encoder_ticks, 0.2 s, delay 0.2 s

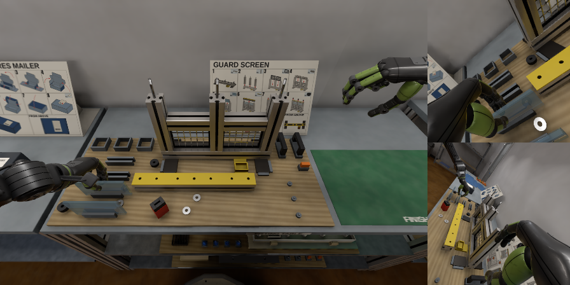R joints 81 76 -65 85 135 -76 -60, 464 -340 344, 12 32 -94, 33 88 34, 53, tips 15 13 124, 23 81 125, 6 80 125, -10 40 66, -21 39 60. L joints 51 84 -77 123 37 -46 60, 405 351 89, 0 0 -100, -100 0 0, 12, tips 15 -34 125, 24 -60 126, 7 -61 125, -10 -40 66, -22 -39 59. Torso joints 460. Base. Head 0 49. Camera 100 0 626, 66 0 -75, 0 -100 0
2974,2908,1305,3017,3588,1183,1366,53,15,13,124,23,81,125,6,80,125,-10,40,66,-21,39,60,2623,3008,1170,3450,2475,1524,2735,12,15,-34,125,24,-60,126,7,-61,125,-10,-40,66,-22,-39,59,460,0,0,2048,2048,2602

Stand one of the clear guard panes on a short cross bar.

2974,2908,1306,3017,3588,1183,1366,53,15,13,124,23,81,125,6,80,125,-10,40,66,-21,40,59,2623,3008,1170,3450,2475,1524,2735,0,15,-37,124,23,-52,125,7,-52,126,-10,-40,66,-21,-39,60,460,0,0,2048,2048,2601
